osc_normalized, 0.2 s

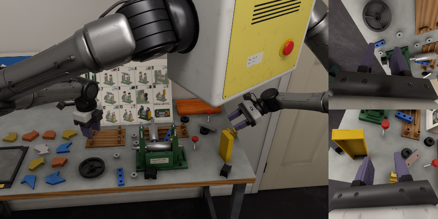R 155 -248 122, 37 77 -53, 93 -26 27, 43. L 372 272 189, 0 0 -100, 48 -88 0, 35. Base. Camera -422 521 830, 66 -48 -57, -59 -81 -1

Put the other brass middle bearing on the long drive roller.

[-0.067, 0.016, -0.069, 0.225, 0.283, -0.210, 0.09, 0.000, 0.000, 0.000, 0.000, 0.000, 0.000, 0.26, 0.000, 0.000, 0.000]
